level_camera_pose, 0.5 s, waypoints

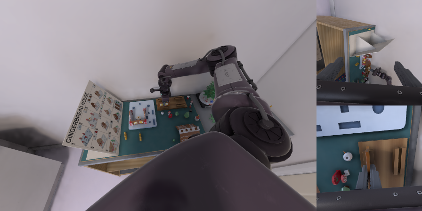R 45 644 523, 0 100 0, -14 0 99, 4. L -474 350 -180, 4 50 87, -10 -86 50, 110. Base. Head -38 52. Camera 715, 0 79 61, 100 0 0
R511661381500600500486500599004 L381588205504550587490414550110 B500500500 E500500

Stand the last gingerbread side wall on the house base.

R507644379500600501516499599000 L382588205503550587491414550110
